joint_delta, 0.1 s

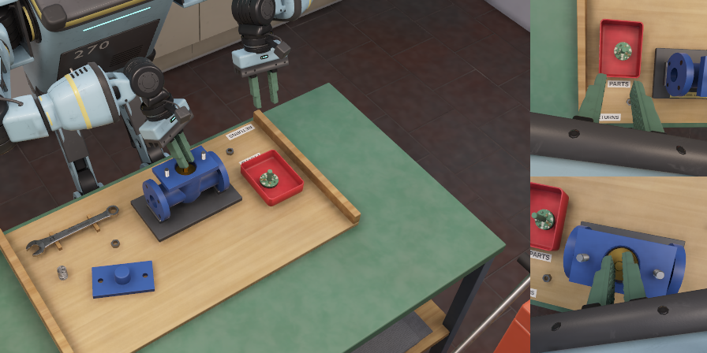R joints 122 27 -84 109 -107 82 59, 531 -39 160, 42 19 -89, 41 -91 0, 11. L joints 132 45 -85 115 -94 88 61, 515 179 216, 38 -6 -92, -17 -99 -1, 30. Torso joints 394. Base. Camera 1468 -558 1341, -52 41 -75, 57 82 5

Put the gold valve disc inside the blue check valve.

R496501498502494497502489 B500500500
